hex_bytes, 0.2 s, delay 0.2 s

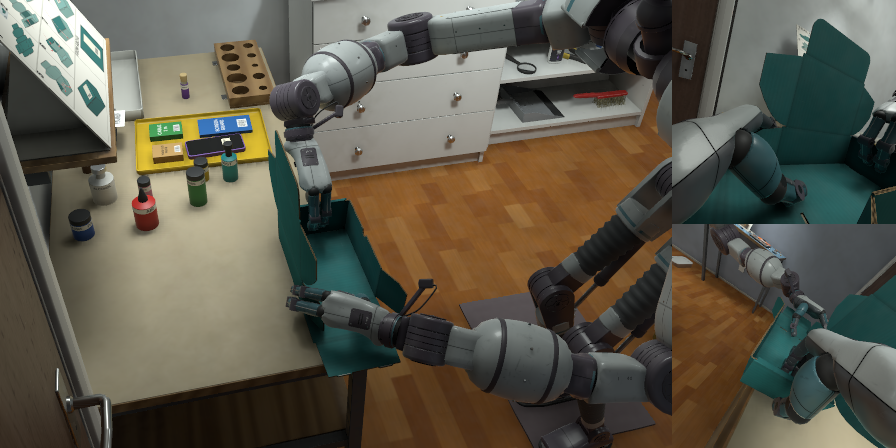R -20 1054 1250, -1 100 -1, 24 -1 -97, 36, tips 21 30 153, 30 86 155, 6 87 154. L -4 1082 1018, -45 53 72, 88 42 23, 78, tips 33 -13 153, 30 -113 155, 6 -111 154. Base. Camera 1913, 2 66 76, 100 -2 0

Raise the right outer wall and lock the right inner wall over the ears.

7DA73C7227FF7FB7E8B1A800800800800800800800800800800800800800800800449800800800800800800800800800800800800
